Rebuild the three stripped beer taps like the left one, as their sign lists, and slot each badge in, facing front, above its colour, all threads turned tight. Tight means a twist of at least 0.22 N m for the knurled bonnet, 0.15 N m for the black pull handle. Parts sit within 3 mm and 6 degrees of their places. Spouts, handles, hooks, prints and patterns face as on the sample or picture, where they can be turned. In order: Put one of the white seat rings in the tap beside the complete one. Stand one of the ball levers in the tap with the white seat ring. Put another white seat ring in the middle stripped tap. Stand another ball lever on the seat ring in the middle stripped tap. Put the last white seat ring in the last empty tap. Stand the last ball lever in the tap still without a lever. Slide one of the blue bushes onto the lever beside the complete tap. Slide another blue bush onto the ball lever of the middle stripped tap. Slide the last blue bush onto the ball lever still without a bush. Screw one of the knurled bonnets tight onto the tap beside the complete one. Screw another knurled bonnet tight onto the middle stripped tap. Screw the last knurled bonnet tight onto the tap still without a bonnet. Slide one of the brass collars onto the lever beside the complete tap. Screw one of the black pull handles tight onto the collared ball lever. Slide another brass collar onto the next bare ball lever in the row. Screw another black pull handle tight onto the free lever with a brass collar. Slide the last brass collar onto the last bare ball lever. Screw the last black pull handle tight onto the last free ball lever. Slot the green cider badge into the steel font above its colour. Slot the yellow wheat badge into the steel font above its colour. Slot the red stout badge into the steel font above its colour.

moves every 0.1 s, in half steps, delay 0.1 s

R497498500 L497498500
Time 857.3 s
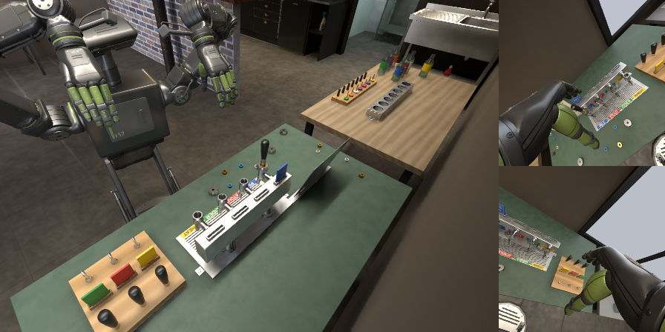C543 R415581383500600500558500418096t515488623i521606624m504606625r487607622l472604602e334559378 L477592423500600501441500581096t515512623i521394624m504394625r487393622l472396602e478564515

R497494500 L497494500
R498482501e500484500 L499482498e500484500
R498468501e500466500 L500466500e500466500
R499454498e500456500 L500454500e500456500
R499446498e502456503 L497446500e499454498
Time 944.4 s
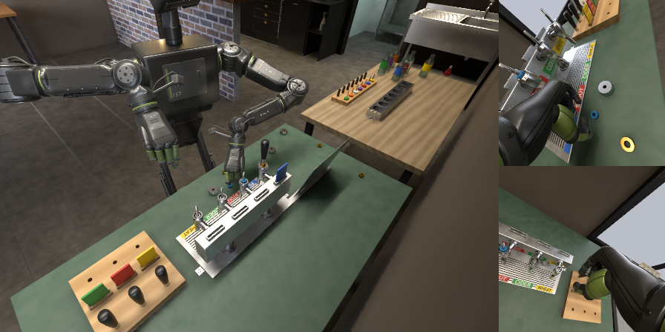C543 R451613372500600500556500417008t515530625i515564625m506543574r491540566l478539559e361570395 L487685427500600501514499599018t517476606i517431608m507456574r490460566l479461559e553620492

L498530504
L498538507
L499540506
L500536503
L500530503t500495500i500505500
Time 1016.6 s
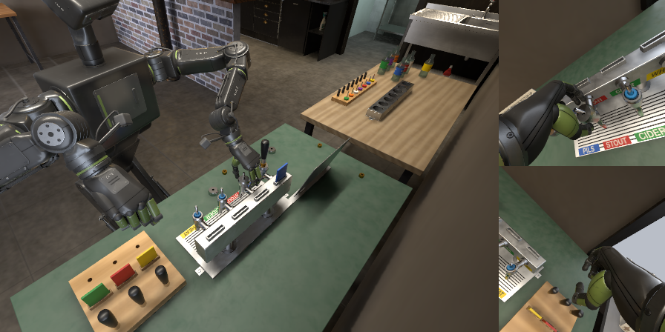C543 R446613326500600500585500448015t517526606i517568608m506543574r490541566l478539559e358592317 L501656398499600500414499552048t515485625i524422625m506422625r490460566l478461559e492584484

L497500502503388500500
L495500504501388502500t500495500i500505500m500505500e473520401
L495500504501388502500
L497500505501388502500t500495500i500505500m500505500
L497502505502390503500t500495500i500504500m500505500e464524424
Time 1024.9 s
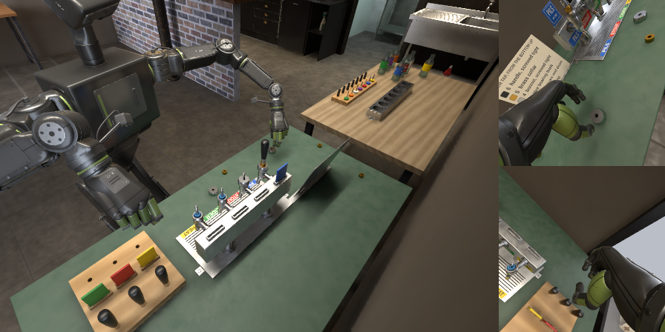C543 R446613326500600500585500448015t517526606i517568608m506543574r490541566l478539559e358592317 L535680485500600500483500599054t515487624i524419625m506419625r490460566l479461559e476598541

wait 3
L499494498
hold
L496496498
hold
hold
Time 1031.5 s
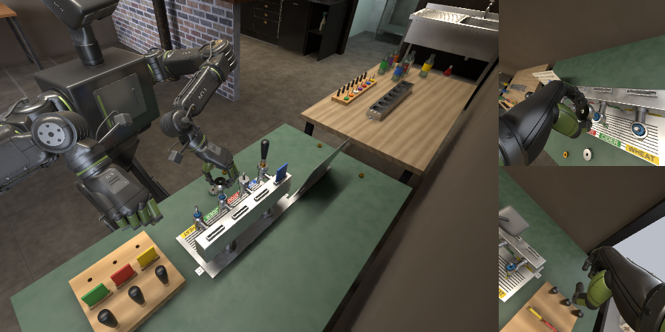C543 R446613326500600500585500448015t517526606i517568608m506543574r490541566l478539559e358592317 L483639379500600500400500505034t515478624i524430625m507429625r490458556l478458551e480573452

hold
hold
L498496504
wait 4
L500498503
L501498504
hold
L499498506
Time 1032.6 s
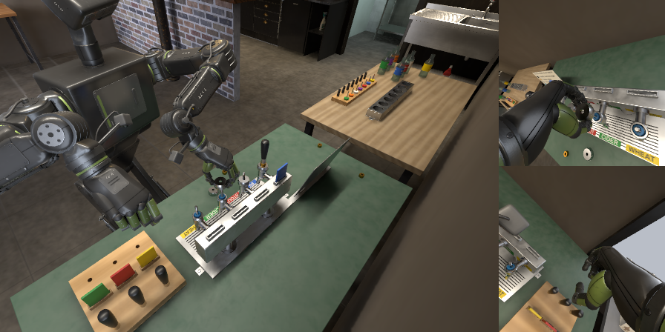C543 R446613326500600500585500448015t517526606i517568608m506543574r490541566l478539559e358592317 L484639380500600500400500504034t515478624i524430625m507429625r490458556l478458551e480573452

hold
Lt502483496m499508498r500499500
hold
hold
hold
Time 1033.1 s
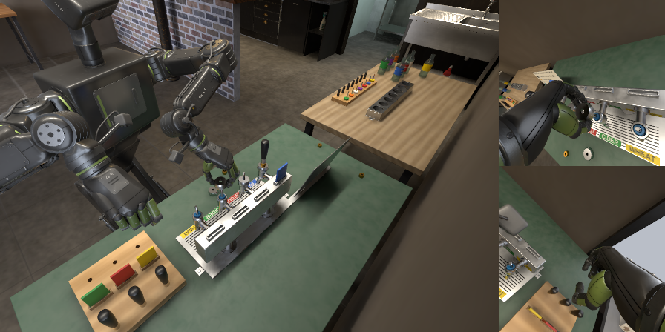C543 R446613326500600500585500448015t517526606i517568608m506543574r490541566l478539559e358592317 L484639380500600500400500504033t515478624i524430625m506430625r490457556l478458551e480573452

hold
L500500503
L500504503
L501508504
L501508504499500498500
L499508506
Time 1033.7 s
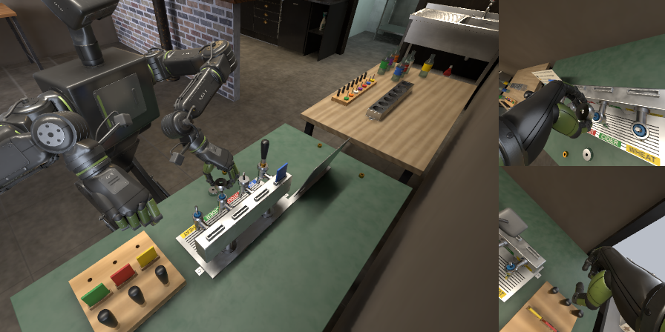C543 R446613326500600500585500448015t517526606i517568608m506543574r490541566l478539559e358592317 L484641380501600500400501504033t516478624i524430625m506430625r490457556l478458551e480574452

L499508506e498498497
L500508503
L498508501
L500510503
L500508503
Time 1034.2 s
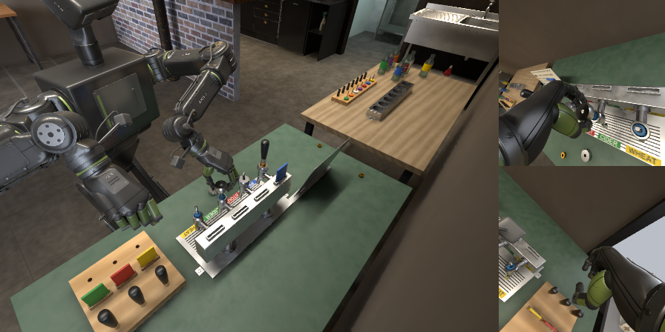C543 R446613326500600500585500448015t517526606i517568608m506543574r490541566l478539559e358592317 L484644380501600500400501504033t516478624i524430625m506430625r490457556l478458551e480574452

L500508503
L500508503
L500510503
L498510504
L498508504
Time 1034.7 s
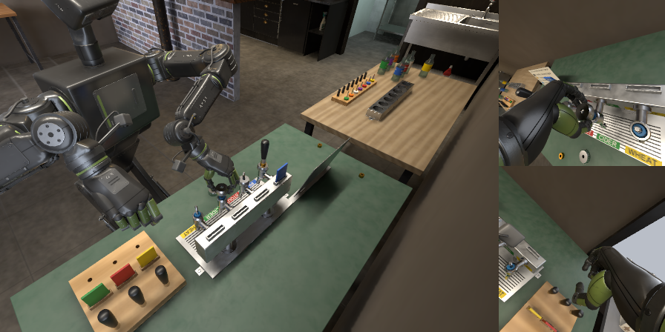C543 R446613326500600500585500448015t517526606i517568608m506543574r490541566l478539559e358592317 L484647380501600500400501504033t516478624i524430625m506430625r490457556l478458551e480576451

L500508503t500483497
L500508503
L500508503
L500508503
L500510503
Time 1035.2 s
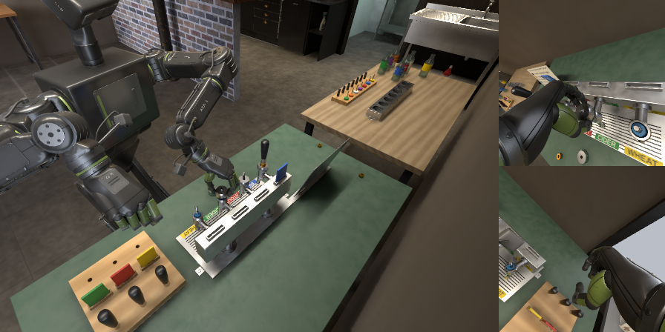C543 R446613326500600500585500448015t517526606i517568608m506543574r490541566l478539559e358592317 L484650380501600500400501504034t515478625i524430625m506430625r490457556l478458551e480578451

L498510504
L497508502
L498508501
L500508503
L500508503
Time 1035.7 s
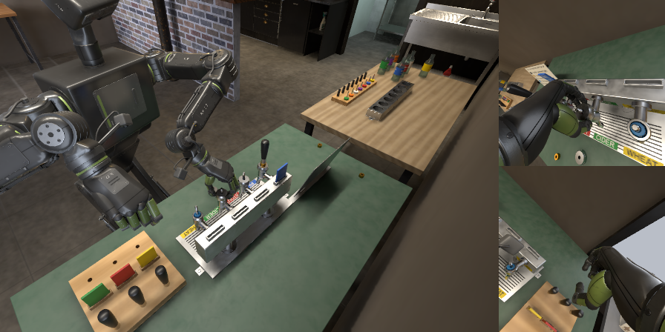C543 R446613326500600500585500448015t517526606i517568608m506543574r490541566l478539559e358592317 L484654380501600500400501504034t515478625i524430625m506429625r490457556l478458551e481580450

L500508503
L500506503
L500498503
hold
L500498503
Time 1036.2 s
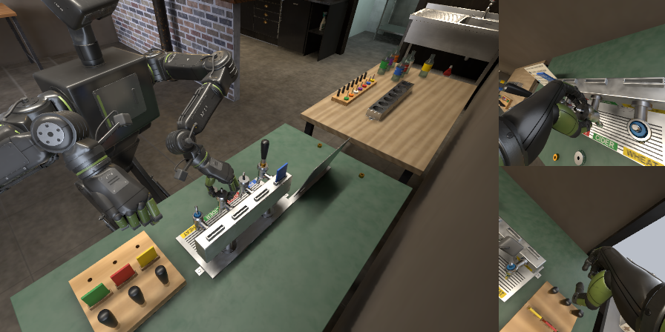C543 R446613326500600500585500448015t517526606i517568608m506543574r490541566l478539559e358592317 L484655380501600500400501504034t514478625i524430625m506430625r490457556l478458551e481581450

hold
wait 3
L498498504498508501500t502483496i498509498m501508498
L500498503498546501500
L501498502500588500500e532490567
L501496502500606500500
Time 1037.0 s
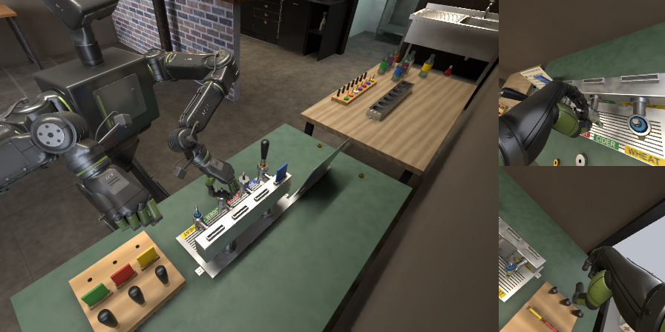C543 R446613326500600500585500448015t517526606i517568608m506543574r490541566l478539559e358592317 L484655380500600500402500519034t515478625i523430625m506430625r490457556l478458551e483580454

L501496502499608498500e530500581
L501496502499596498500
L500498503500584500500e511492543
L500498503500576500500
L500498503500566500500
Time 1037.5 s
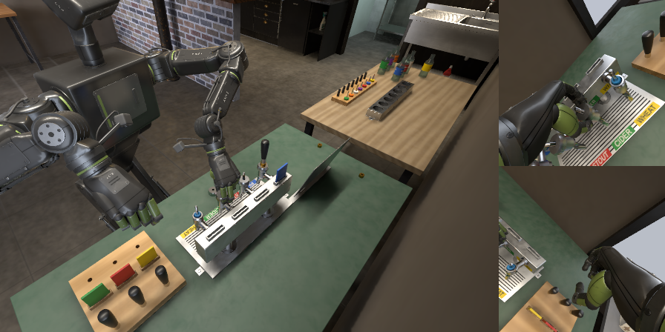C543 R446613326500600500585500448015t517526606i517568608m506543574r490541566l478539559e358592317 L484655380500600501457499590034t516479625i523430625m507430625r490457556l478458551e489579472

L501496504498560501500
L500496503497560500500
L501496502499562498500e513578510
L501496504500568500500e510604500
L501496504500572500500t498482496m500507498e499602483
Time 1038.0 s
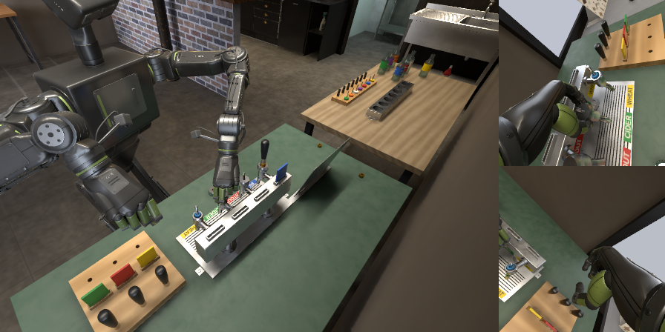C543 R446613326500600500585500448015t517526606i517568608m506543574r490541566l478539559e358592317 L484655380500600500514500599034t516479625i523430625m507430625r490457556l478458551e492588477

L501498504500580500500t499489498i500506499m500504499e488590461
L501498504498594501500t500498500i500501500m500501500
L499498506498574501500t500502500i500499500m500499500
L499498506500498500500t500505500i499497500m500497500
L501498504502432499500t499507500i499494500m500493500r500501501l500501501
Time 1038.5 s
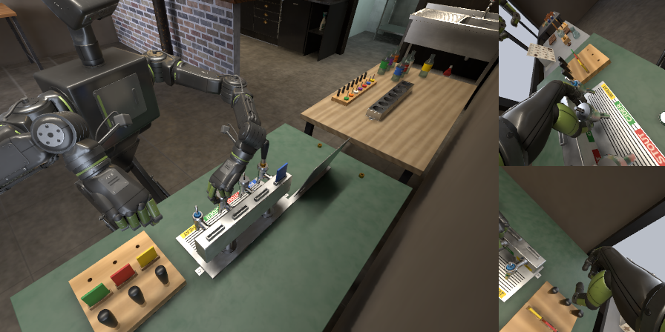C543 R446613326500600500585500448015t517526606i517568608m506543574r490541566l478539559e357592317 L484655380499600500576501565036t517479625i524428626m507429626r490457556l478458551e489607466

L501498507502414499500i500493500r500500503l500502504
L498496504500418500500t499502500i500496500r500500504l500501503
L497496500500422500500i501499500r500501503l501502503
L497498500500424500500t499499500r500503504l501501504e503494513
L498500501500424500500r500502504e499526508
